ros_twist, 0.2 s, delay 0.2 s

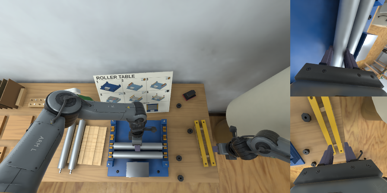R 229 -390 118, 0 0 -100, 0 -100 0, 36. L 250 41 57, -47 1 -88, -88 1 47, 37. Base. Head 0 69. Camera 216 0 915, 36 0 -93, 0 -100 0

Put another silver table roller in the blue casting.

right_twist: {linear: {x: 0.000, y: 0.000, z: 0.000}, angular: {x: 0.00, y: 0.00, z: 0.00}}
right_gripper: {position: 0.036}
left_twist: {linear: {x: 0.004, y: -0.001, z: -0.007}, angular: {x: -0.02, y: 0.01, z: 0.00}}
left_gripper: {position: 0.026}
cmd_vel: {linear: {x: 0.000, y: 0.000}, angular: {z: 0.00}}
head: {pan: 0.00, tilt: 0.00}
